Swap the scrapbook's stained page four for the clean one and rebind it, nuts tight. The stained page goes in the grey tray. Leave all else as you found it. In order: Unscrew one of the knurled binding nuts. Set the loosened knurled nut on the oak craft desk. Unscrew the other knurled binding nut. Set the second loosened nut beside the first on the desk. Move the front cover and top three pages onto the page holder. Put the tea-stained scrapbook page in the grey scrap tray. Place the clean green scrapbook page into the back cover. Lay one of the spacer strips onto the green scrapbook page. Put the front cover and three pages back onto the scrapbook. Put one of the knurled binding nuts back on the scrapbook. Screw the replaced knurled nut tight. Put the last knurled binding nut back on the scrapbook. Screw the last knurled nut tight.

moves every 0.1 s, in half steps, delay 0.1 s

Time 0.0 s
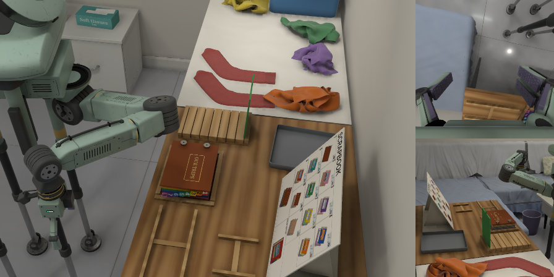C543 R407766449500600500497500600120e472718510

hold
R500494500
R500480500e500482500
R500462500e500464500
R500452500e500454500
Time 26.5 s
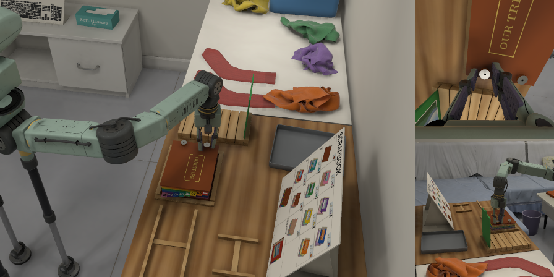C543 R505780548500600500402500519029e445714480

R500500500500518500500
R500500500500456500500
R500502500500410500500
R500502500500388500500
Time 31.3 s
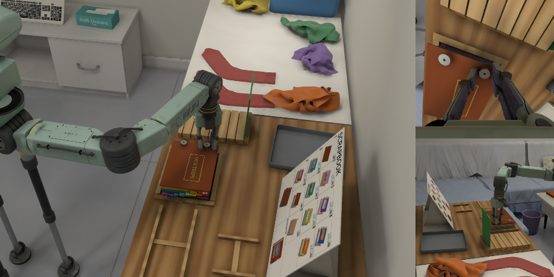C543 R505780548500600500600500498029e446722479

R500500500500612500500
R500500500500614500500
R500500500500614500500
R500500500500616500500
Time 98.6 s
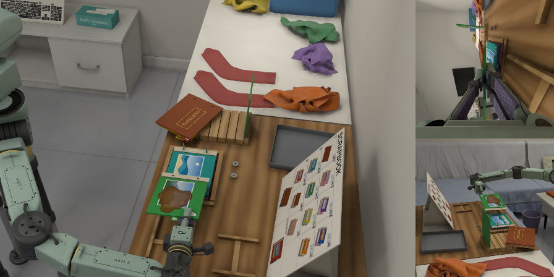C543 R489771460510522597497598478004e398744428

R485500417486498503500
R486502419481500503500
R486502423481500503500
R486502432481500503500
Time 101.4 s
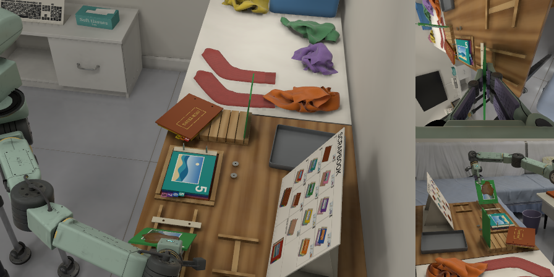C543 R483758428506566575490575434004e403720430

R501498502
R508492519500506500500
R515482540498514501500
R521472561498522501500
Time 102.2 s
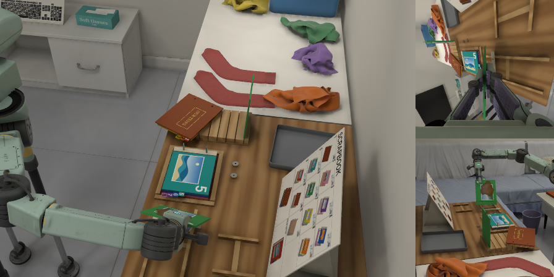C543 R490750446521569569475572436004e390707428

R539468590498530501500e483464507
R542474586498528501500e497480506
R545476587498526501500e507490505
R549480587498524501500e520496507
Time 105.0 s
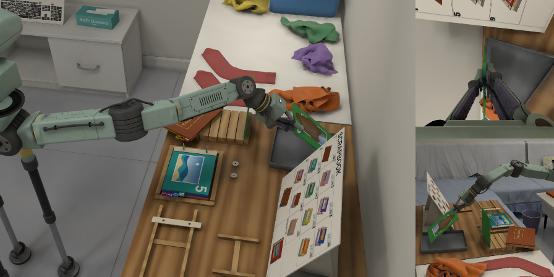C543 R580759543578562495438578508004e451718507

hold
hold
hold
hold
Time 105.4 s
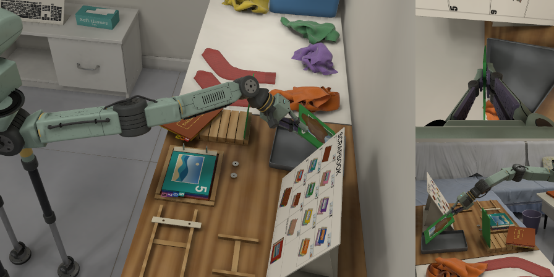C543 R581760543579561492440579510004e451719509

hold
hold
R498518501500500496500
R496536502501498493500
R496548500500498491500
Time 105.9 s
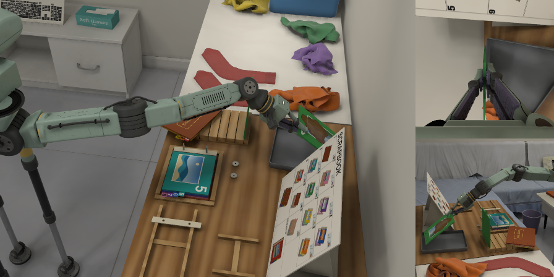C543 R581763544581559492442581510004e452720507

R496544500500498491500
R495538503499500494500
R496528500500500496524
R498516501
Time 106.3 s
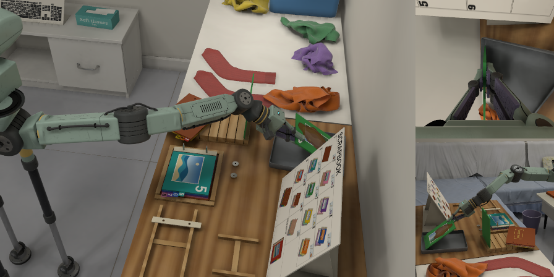C543 R580772544583555493446584509004e452723504

hold
hold
hold
hold
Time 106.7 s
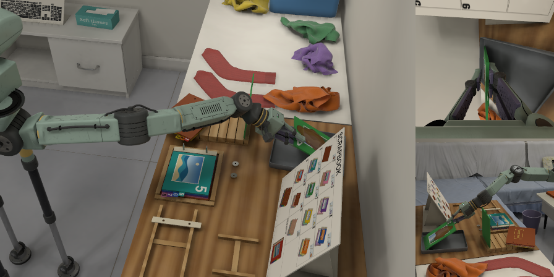C543 R580772544584554493446584509021e452723504

hold
hold
R498502501
R488514502496494502500
R478528501496488505500
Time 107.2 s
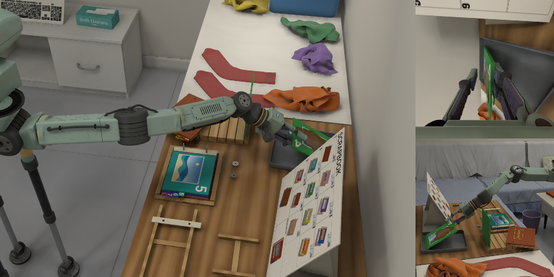C543 R580773544584554493446584509030e452723503

R473538501496488509500
R476540502495490512500
R477542503497492515500
R480538501499496519500
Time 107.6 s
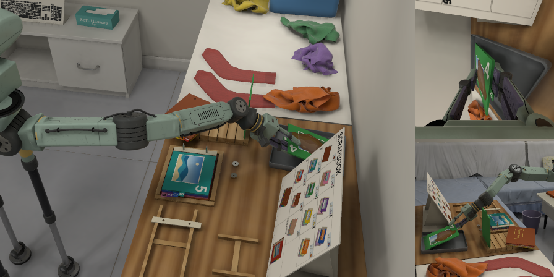C543 R575781544580560498440580501030e451724498

R483536502501498522500
R487530505501500522500
R490524503500500525500
R492516502501500527500
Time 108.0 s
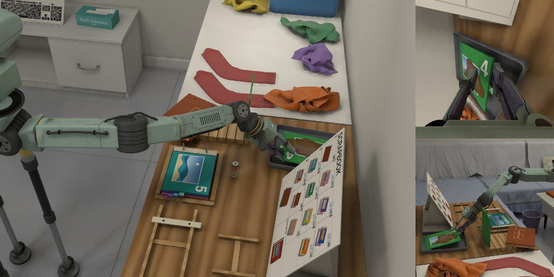C543 R571788545570572499428570501030e452728502

R492506502500500525500
R490504503501500518500
R493500504500500509500
hold
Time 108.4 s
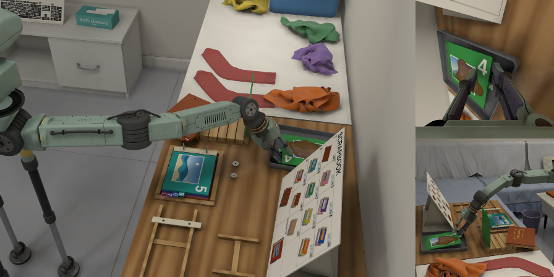C543 R569789545558581499419558501030e452730508

R500500500
hold
hold
hold
R491486500
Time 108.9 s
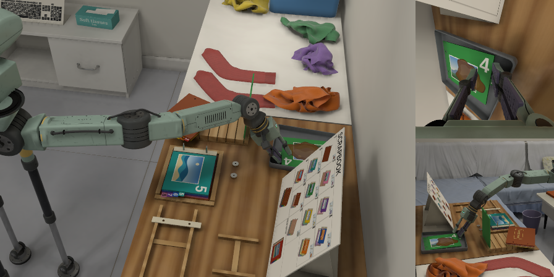C543 R569789545557582499418557501030e452730508

R484468500500500500510
R481450499
R481442499499500503500
R478434498500500504500
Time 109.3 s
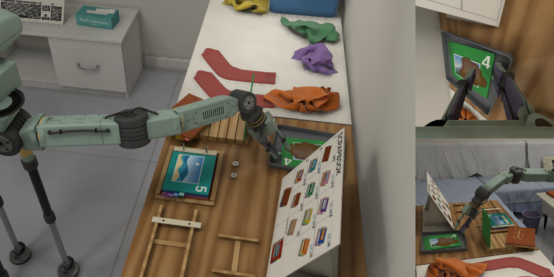C543 R566781545557582499418557501040e452723502

R474426494498498505500
R469424489490482510500
R466424487478464514500
R465426485467444515500
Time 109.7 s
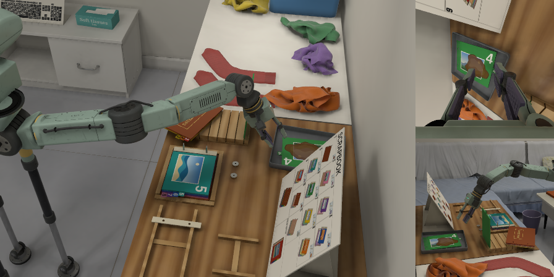C543 R559765543552585499415551486040e449713498

R464428488461432516500
R461426487461424516500
R460426494467420518500
R463434499475418516500
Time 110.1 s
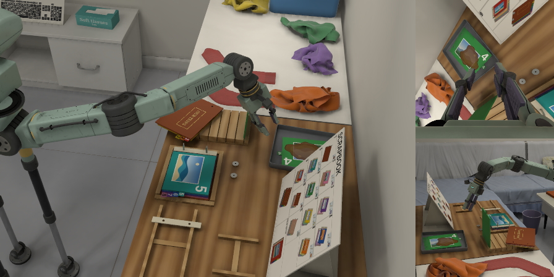C543 R551749541542591501432532434040e447706497

R464444510480414513500
R469454519486412508500
R472466529493410504500
R477480533497410499500
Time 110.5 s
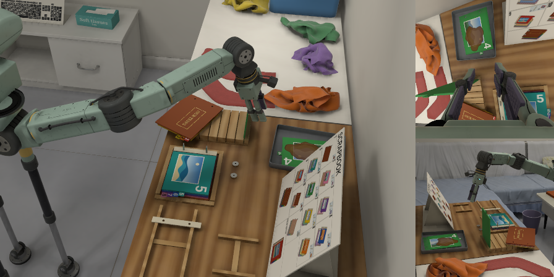C543 R545739545532594515484520403040e446703497

R481490537500410496500
R483492536503410489500
R484492538505412484500
R485492535507412480500
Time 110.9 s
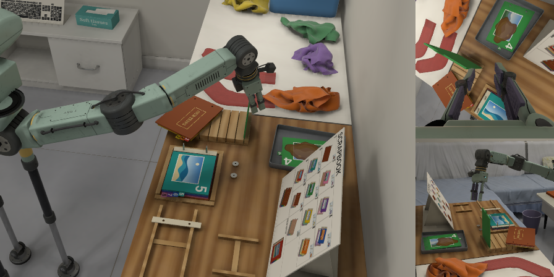C543 R541737552523591534547520414040e448707497

R484492538510412476500
R487494534509414470500
R487494532508420468500
R489496526507432471500
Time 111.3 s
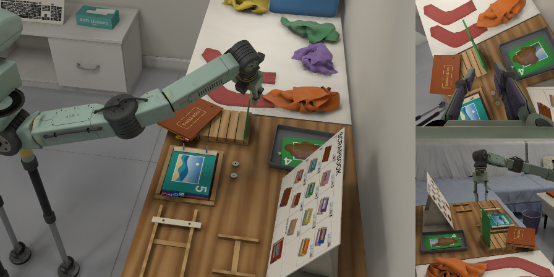C543 R538735560514585551591510459040e449711499

R491498521507448476500
R495498512506470486500
R499500503
hold
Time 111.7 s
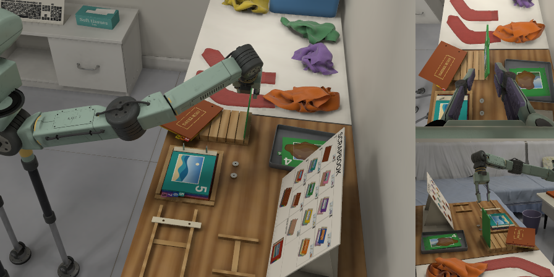C543 R537735562510582557599500483040e449713499

hold
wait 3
R501514511
R503530523
R506544533500498500500
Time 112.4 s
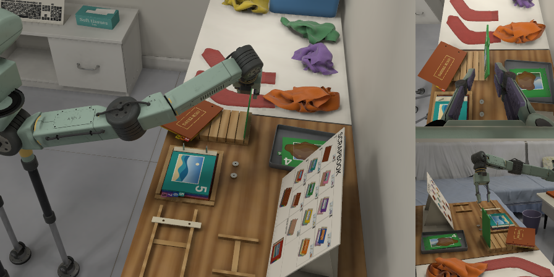C543 R537738565510582557599500483040e450714500

R507546535
R506542528
R504536525
R504530520499500498500
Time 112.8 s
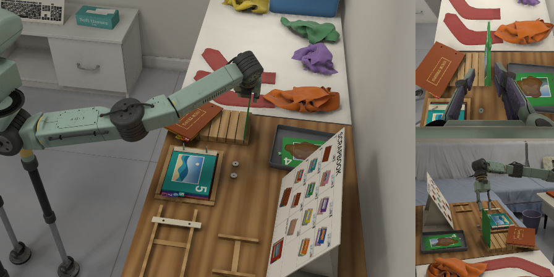C543 R538746571509582557599500484040e451718504

R503524519499500498460
R501514511500500500500
hold
hold
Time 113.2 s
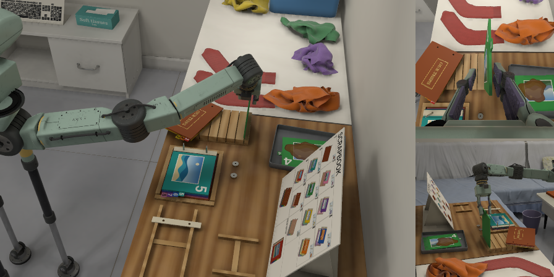C543 R539750573509582556599500484029e451720505

hold
hold
hold
hold
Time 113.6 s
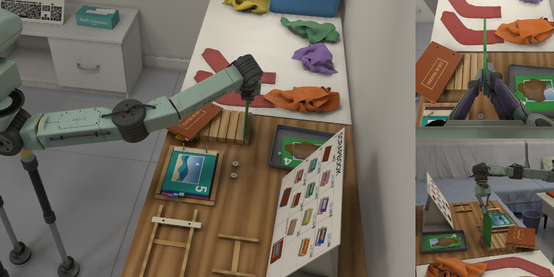C543 R539750573510582556599500484004e451720505

hold
R500480500
R500462500
R496456493504502503500
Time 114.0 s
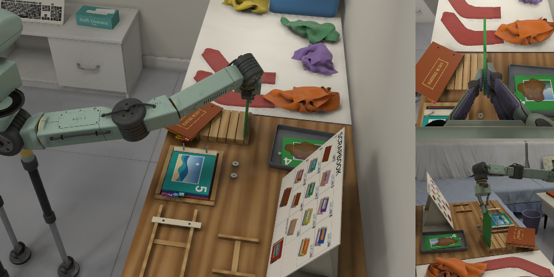C543 R539746573509582556599500484004e451718507

R491464484507506505500
R485482463512514509500
R474494448518520513500
R470502439525522516500
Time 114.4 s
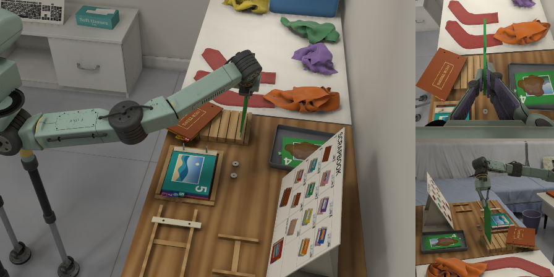C543 R536742567510578562597507475004e450719494

R466504437526522518500
R464504438527522520500
R464504438526522518500e462538400
R464504438526522518500
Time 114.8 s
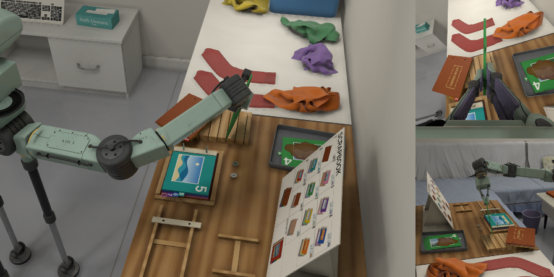C543 R528742554513567573589524462004e443727470

R461506437526522518500
R461506439526522518500
R462506441526522518500
R461508444524522519500
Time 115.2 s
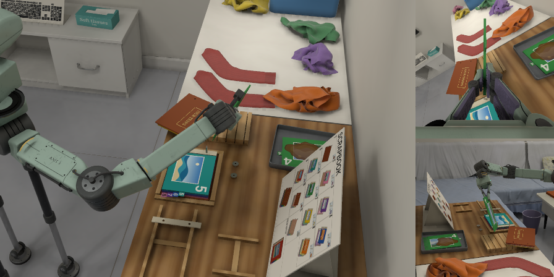C543 R520744541519555582578543454004e432737452

R460510442524522519500
R459510445526522518500
R459512449525522516500
R458518452523522517500
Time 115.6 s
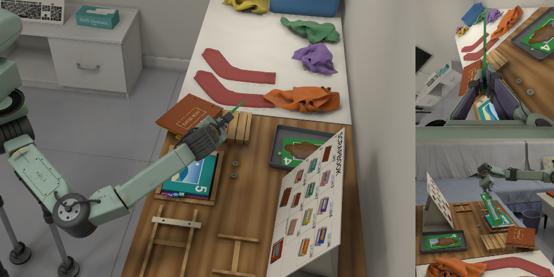C543 R511746530527542586563560451004e417747439

R458522455526522518500
R458526459526522518500
R458530464525522516500
R460534467523522517500
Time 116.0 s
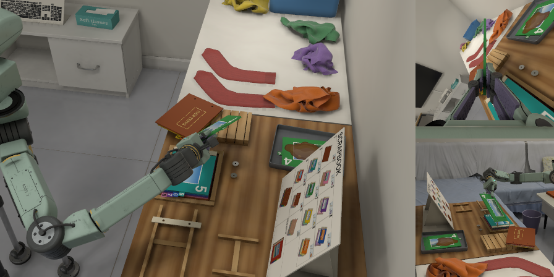C543 R502751521538530588546576454004e400759432

R459538470523522517500
R458540473523522517500
R457540475526522518500
R456542478526522518500
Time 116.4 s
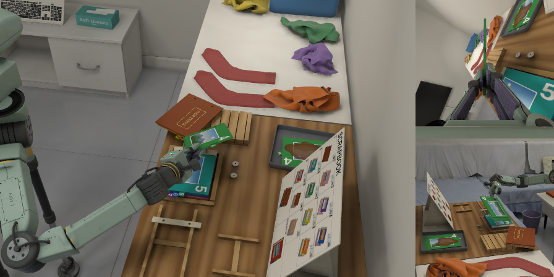C543 R494760515549521585528588462004e382769429

R457542480523520517500
R456540481523522517500
R456538481525522516500
R458538482523522517500
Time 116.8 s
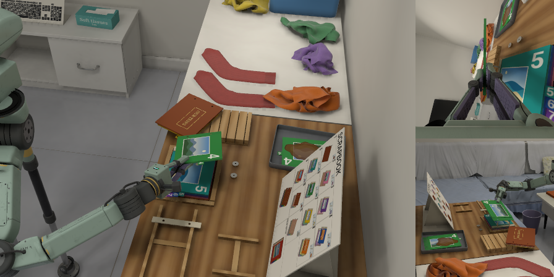C543 R484768511561513578512596475004e364777431

R461536482523520517500
R466528487518516513500
R476520493512512509500
R487512498507506505500
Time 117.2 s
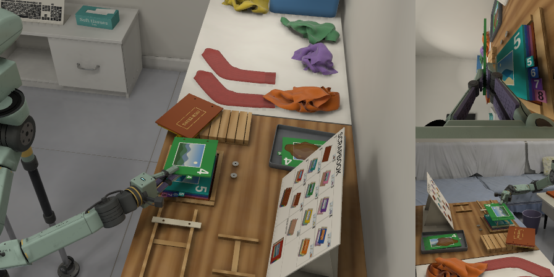C543 R477774508570509571500599488004e350779433

hold
R500500500
hold
hold
hold
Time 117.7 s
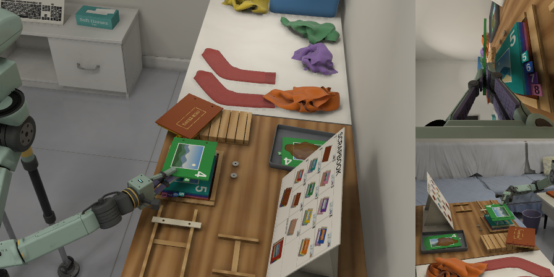C543 R477775508570508571499599489004e349780433

hold
R500506500
R500512500503500501500
R500516500
R500518500
R500520500
